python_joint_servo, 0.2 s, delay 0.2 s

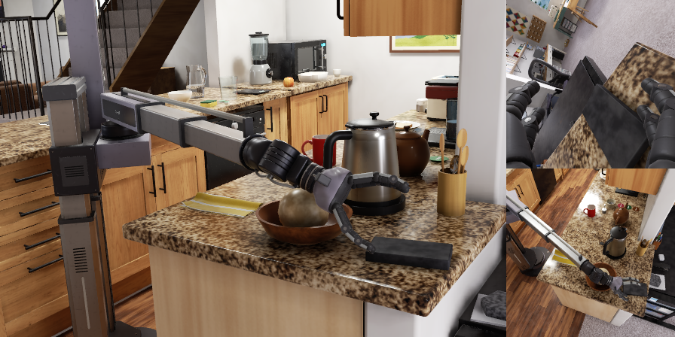R joints 69 301 305 50 -35 93, 612 -1164 1020, 70 -61 -37, -58 -19 -79, 119, tips 18 -68 147, 18 67 147, -18 68 147, -18 -68 147. Torso joints 781. Camera 201 -2191 1405, 15 96 -25, 99 -16 -4
arm.servo_j([1.205, 0.301, 0.305, 0.874, -0.609, 1.627])
arm.gripper.move(0.119)
arm.move_thumb(0.018, -0.068, 0.147)
arm.move_index(0.018, 0.067, 0.147)
arm.move_middle(-0.018, 0.068, 0.147)
arm.move_ring(-0.018, -0.068, 0.147)
torso.move(0.781)

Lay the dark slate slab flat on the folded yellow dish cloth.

arm.servo_j([1.193, 0.306, 0.311, 0.794, -0.666, 1.423])
arm.gripper.move(0.113)
arm.move_thumb(0.018, -0.065, 0.147)
arm.move_index(0.018, 0.065, 0.146)
arm.move_middle(-0.018, 0.065, 0.147)
arm.move_ring(-0.018, -0.065, 0.147)
